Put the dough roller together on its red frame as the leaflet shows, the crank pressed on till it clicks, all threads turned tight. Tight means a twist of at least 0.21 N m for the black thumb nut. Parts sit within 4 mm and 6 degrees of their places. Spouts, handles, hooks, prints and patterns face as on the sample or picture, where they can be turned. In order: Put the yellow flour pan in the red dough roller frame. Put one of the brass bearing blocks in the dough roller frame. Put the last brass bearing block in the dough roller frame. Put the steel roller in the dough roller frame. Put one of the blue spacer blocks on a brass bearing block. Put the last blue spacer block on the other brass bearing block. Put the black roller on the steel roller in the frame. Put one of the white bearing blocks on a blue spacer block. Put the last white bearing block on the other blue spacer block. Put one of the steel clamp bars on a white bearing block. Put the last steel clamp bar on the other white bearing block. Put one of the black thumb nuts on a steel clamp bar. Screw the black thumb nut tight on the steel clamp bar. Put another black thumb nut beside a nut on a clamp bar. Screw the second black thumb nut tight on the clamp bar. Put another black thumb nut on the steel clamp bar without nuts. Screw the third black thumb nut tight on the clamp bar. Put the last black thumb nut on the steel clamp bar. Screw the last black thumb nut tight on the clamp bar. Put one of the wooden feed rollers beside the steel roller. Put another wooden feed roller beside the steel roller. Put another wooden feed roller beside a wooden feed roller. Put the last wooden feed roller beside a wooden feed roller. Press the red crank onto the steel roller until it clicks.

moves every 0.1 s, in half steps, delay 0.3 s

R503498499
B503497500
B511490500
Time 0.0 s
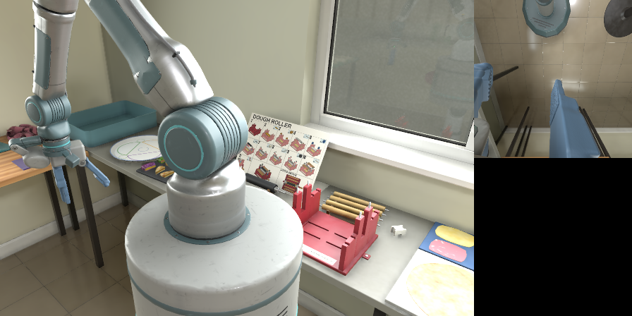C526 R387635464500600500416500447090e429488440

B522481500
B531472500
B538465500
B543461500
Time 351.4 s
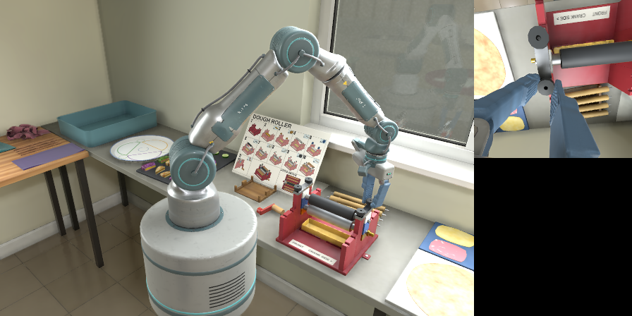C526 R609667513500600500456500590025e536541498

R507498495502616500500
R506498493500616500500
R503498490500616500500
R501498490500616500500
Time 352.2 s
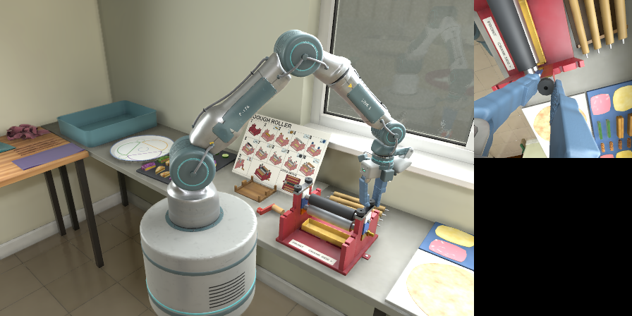C526 R613667510500600501599500517025e538543496

R489498494500614500500
R488498496500600500500
R489498497500580500500
R493498500500546500500
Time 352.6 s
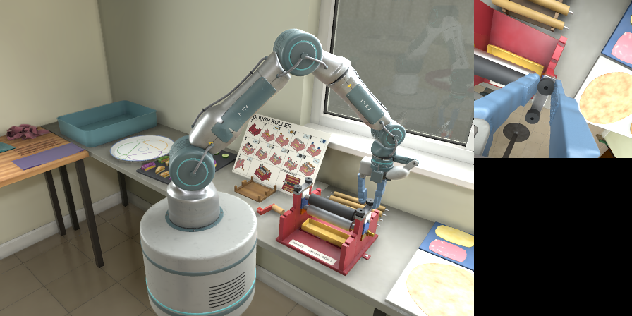C526 R611667507500600501576500435025e538543495

hold
hold
hold
R497498501500500500510
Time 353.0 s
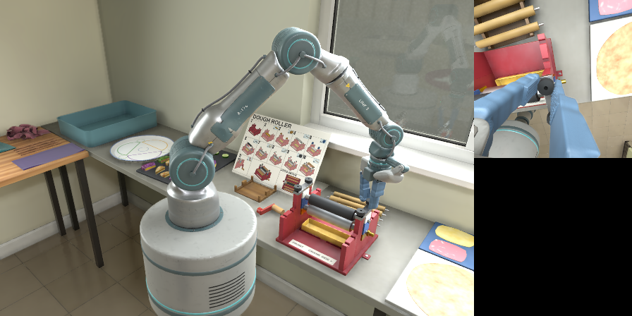C526 R610667507501600501537501407025e537542494

R497498501500500500509
hold
hold
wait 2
R502496501500482500500
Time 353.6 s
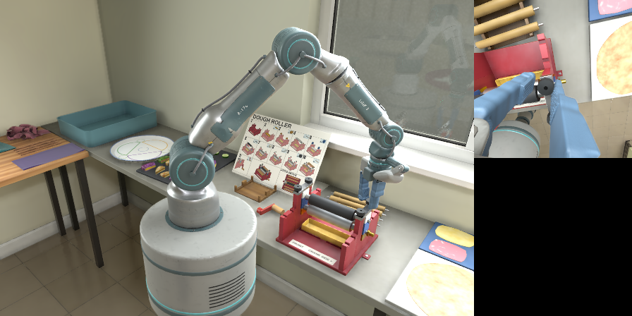C526 R610667507501600501537501407034e537542494

R508492501500450500500
R512492503498420499500
R509494508498398499500
R506496514500386500500
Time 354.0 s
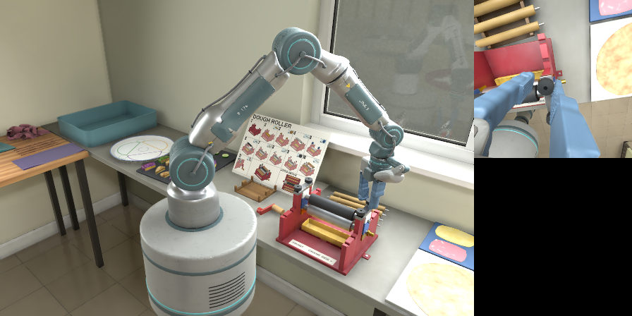C526 R610667507500600501542501409034e537542494

R503498515500382500500
R500498515502382499500
R497498517502382500500
R493496516500382500500
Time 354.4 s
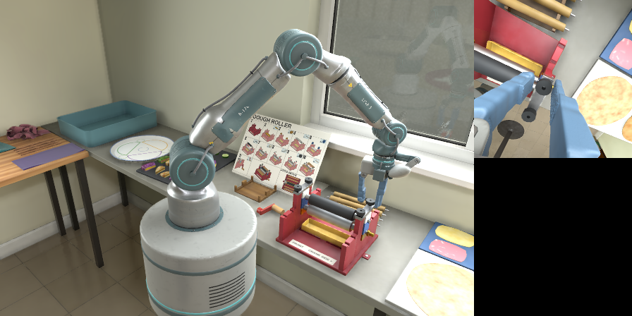C526 R613666508500600500591500460034e538543495

R490496516501382498500
R486498513501382498500
R482498509500382500500
R482498506500382500500
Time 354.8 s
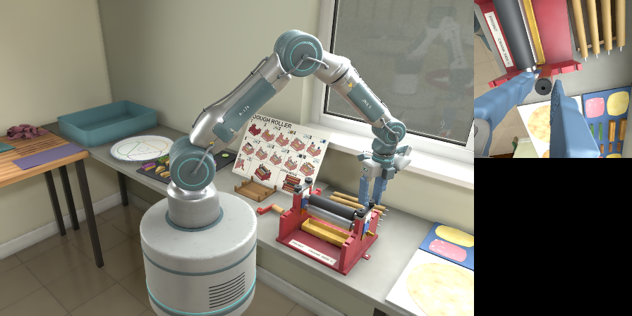C526 R613666512500600500589500546034e538543497

R482496504500382500500
R482496500500382500500
R480498495500382500500
R482498491500382500500
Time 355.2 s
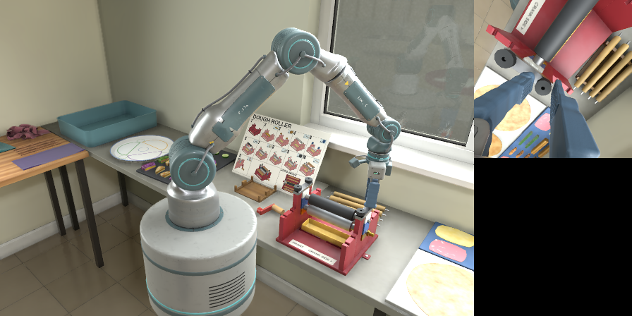C526 R610666514500600500520499598034e537542498

R486498488500382500500
R487498487500382500500
R491498484500382500500
R494496483500382500500
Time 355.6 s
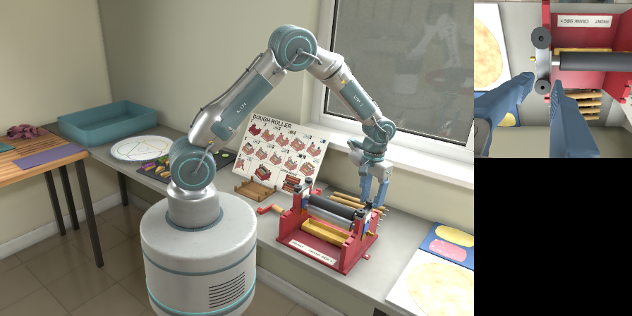C526 R606666513500600500436500577034e535540498

R498496482500382500500
R502498484500382500500
R506498485500382500500
R507498490498392499500
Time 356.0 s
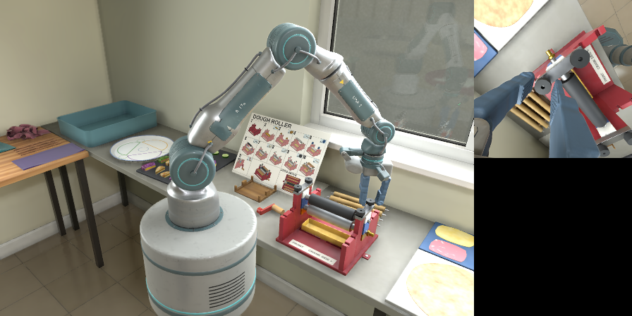C526 R605666510500600501400500499034e534539496

R509498495498408499500
R507498499500436500481
R503498501502470499500
hold
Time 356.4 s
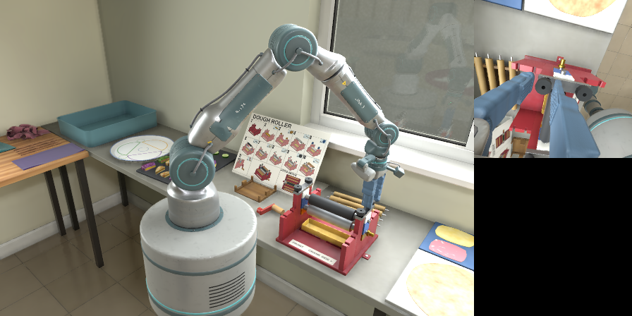C526 R607666507500600500436500423034e535540495

hold
hold
hold
R494496500500532500500
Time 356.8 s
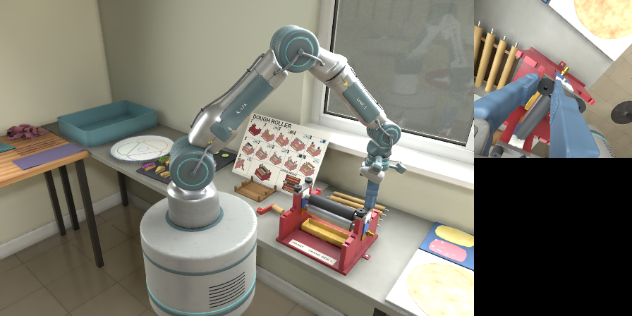C526 R608666507500600501462501408025e535540494

R491496504500564500500
R490496507500588500500
R490496510500602500500
R490496510500608500500
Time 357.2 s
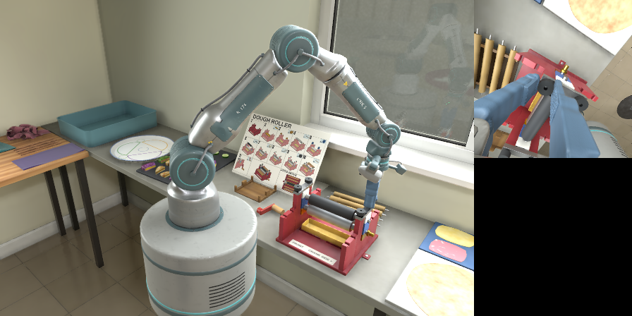C526 R608666507500600500448500415025e535540495

R492496512500610500500
R495496513500610500500
R498496512500610500500
R501496512500610500500
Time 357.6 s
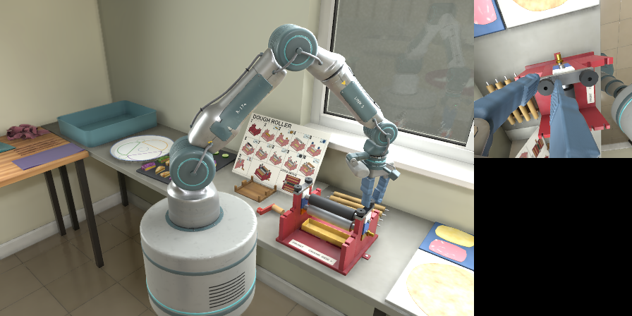C526 R606666509500600500403500475025e535540495

R501496512500608500500
R503496510500608500500
R506496508500610500500
R508496506500610500500
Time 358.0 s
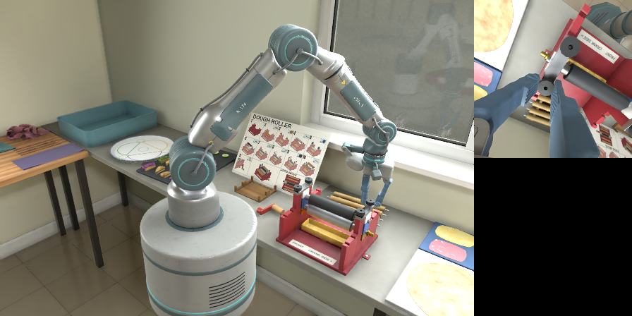C526 R607666511500600500411500546025e535540497

R507496504500610500500
R508496502500610500500
R508496499500610500500
R508496497500610500500
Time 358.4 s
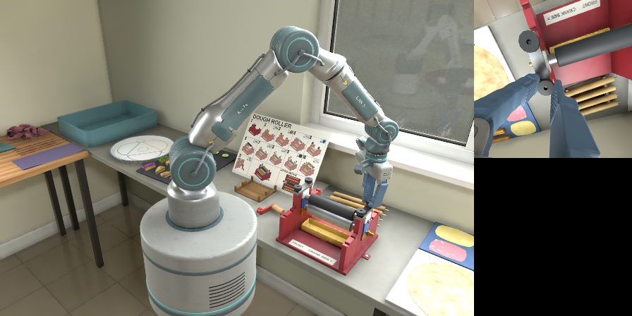C526 R609666513500600500483500599025e536541497

R507496495500610500500
R505496492500610500500
R503496492500610500500
R501496491500608500500
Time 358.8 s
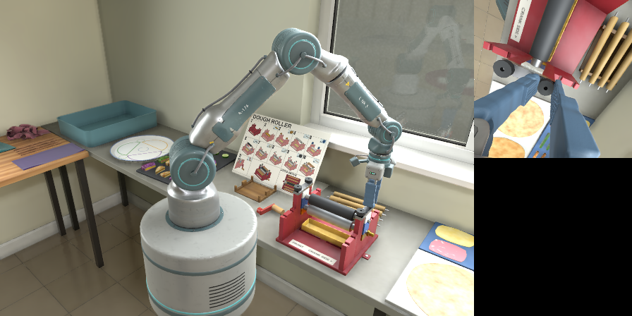C526 R611667512501600501561499579025e537542497

R498496490500608500500
R496496491500610500500
R494496490500610500500
R492496492500610502500
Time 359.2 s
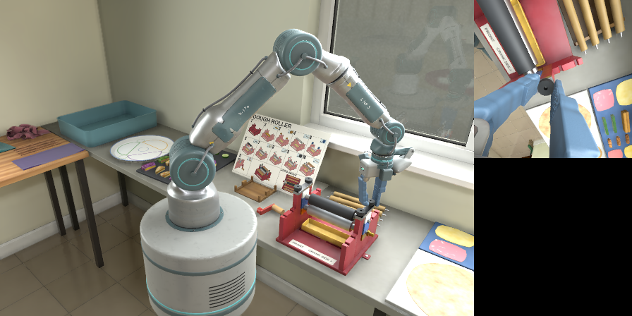C526 R612667510501600500600499509025e538543496

R490496493501608502500
R489496496502594499500
R491496498500574500500
R493496500502544501500
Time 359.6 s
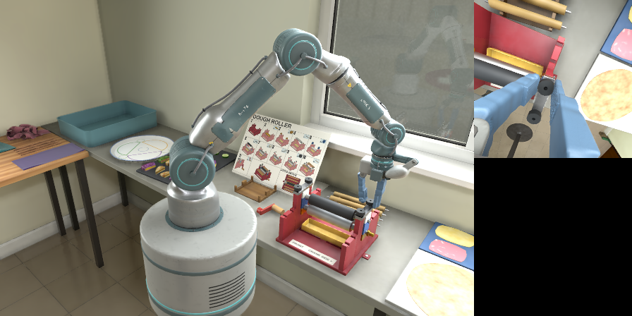C526 R612667508501600500574500433025e538542495

R496496500
hold
hold
R497496501500500500510
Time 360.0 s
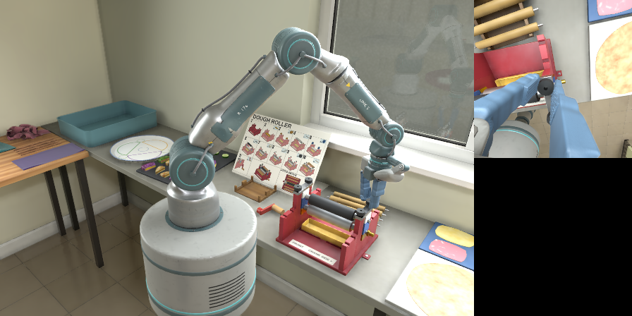C526 R610667507501600500537500407025e537542495

R497496501500500500509
hold
hold
R499498502502482501500
R504498500502454501500
